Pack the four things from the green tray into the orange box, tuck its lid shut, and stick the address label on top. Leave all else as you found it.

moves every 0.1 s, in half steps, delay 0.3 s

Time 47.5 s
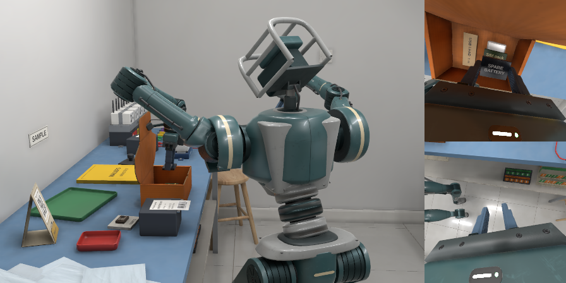C514 R569598755446583483469500595029e620569694 L461623651488599501507500600059e440541587

L500534500
L500524500500500500512
L502514500
hold
hold
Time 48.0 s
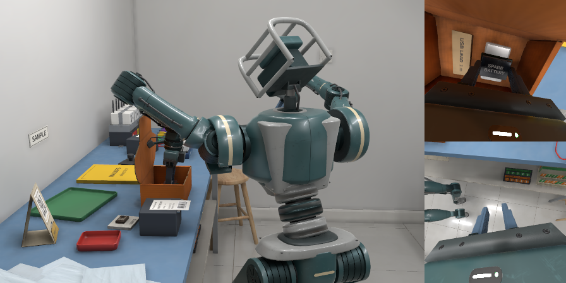C514 R569598755447583483469500595029e620569694 L461638651488599501507500600059e439544595

hold
hold
hold
hold
L500486498
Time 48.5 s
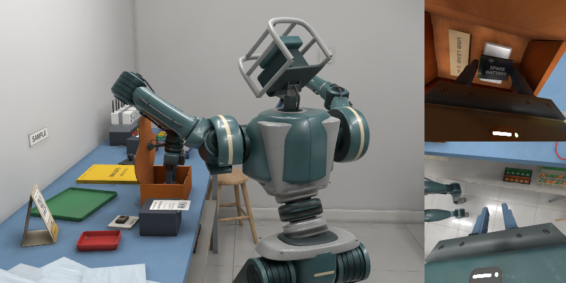C514 R569598755447583483469500595029e620569694 L461640651488599501507500600071e439544596

L500466500
R500500500 L498436502
L500414500500500500493
L505402491502496496500
L510404481501492490480
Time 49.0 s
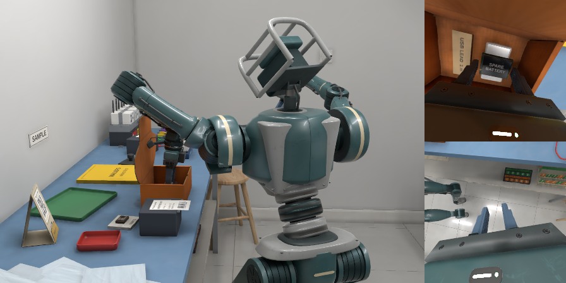C514 R569598755447583483469500595029e620569694 L461636651488599501507500600071e439544593

L517422466501488486500
L522440458502484482481
L524452454502482480500
L524458456500484480489
L519466466500488484500
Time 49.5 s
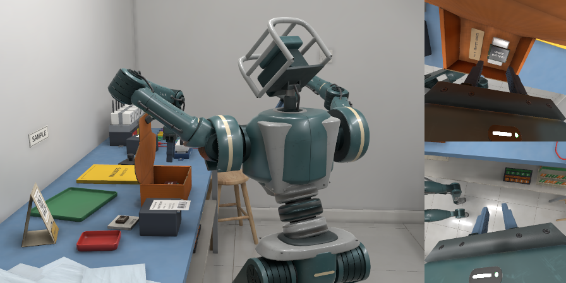C514 R569598755447583483469500595029e620569694 L463612647495600502502499600050e440541578

L512476477501490490500
L507488487499494494500
hold
hold
hold
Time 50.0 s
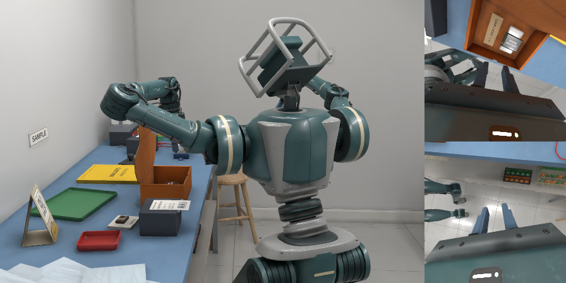C514 R569598755447583483469500595029e620569694 L469601636510599504488497599030e437550564

hold
B500500502
B500498507
B499495516
B499492525
B499490533
